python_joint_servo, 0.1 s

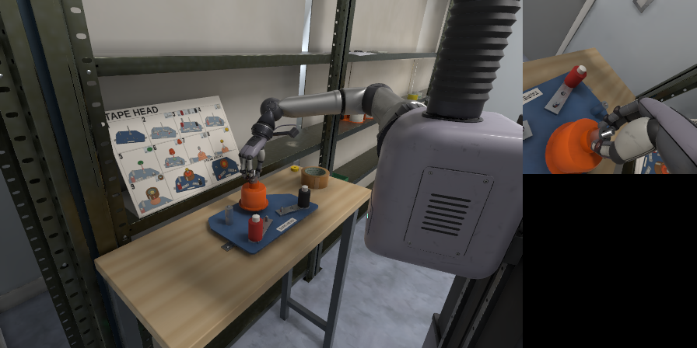R joints 117 80 57 104 -55 -61 -58, 436 -246 1025, -3 2 -100, 33 94 1, 15, tips 13 23 105, 20 49 106, 5 51 105, -8 36 47. Torso joints 846. Base. Camera 148 439 1370, 33 -85 -41, -93 -37 2
arm.servo_j([2.042, 1.389, 0.988, 1.816, -0.952, -1.057, -1.008])
arm.gripper.move(0.015)
arm.move_thumb(0.013, 0.023, 0.105)
arm.move_index(0.020, 0.049, 0.106)
arm.move_middle(0.005, 0.051, 0.105)
arm.move_ring(-0.008, 0.036, 0.047)
torso.move(0.846)
base.move(0.000, 0.000, 0.000)

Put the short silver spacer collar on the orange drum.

arm.servo_j([2.039, 1.387, 0.986, 1.815, -0.951, -1.052, -1.011])
arm.gripper.move(0.000)
arm.move_thumb(0.014, 0.032, 0.102)
arm.move_index(0.019, 0.042, 0.104)
arm.move_middle(0.005, 0.049, 0.105)
